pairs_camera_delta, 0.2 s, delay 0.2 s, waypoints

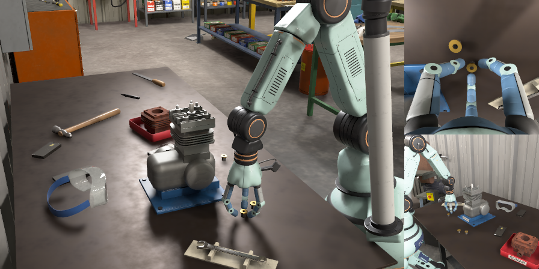R 111 202 1227, 0 91 42, -18 41 -90, 30, tips 0 -23 146, 19 12 146, -20 11 146. Base. Camera 711, 0 -91 -41

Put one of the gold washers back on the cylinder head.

position x=+0 y=-1 z=+0 grip=-14 thumb thumb_x=+0 thumb_y=+9 thumb_z=+0 index index_x=-6 index_y=-4 index_z=+0 middle middle_x=+7 middle_y=-3 middle_z=+0 | base forward=+0 left=+0 turn_left=+0.0
